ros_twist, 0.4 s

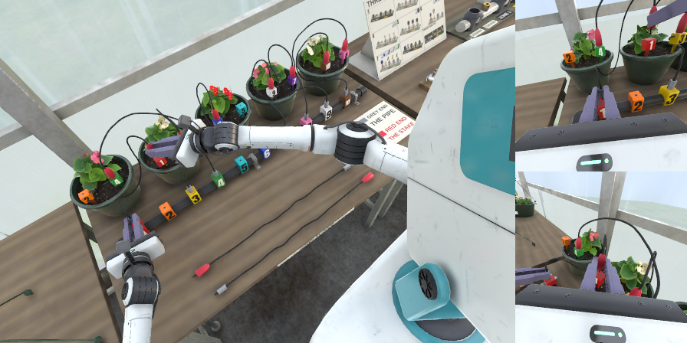R 757 134 211, 74 58 -34, 62 -79 0, 17. L 678 301 98, 93 -16 -34, -17 -99 0, 13. Base. Camera 133 165 813, 49 -28 -83, -63 -77 -12

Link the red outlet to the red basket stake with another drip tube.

right_twist: {linear: {x: 0.002, y: -0.007, z: -0.029}, angular: {x: -0.01, y: -0.03, z: 0.00}}
right_gripper: {position: 0.000}
left_twist: {linear: {x: 0.003, y: 0.008, z: -0.029}, angular: {x: 0.00, y: 0.00, z: 0.00}}
left_gripper: {position: 0.000}
cmd_vel: {linear: {x: 0.000, y: 0.000}, angular: {z: 0.000}}
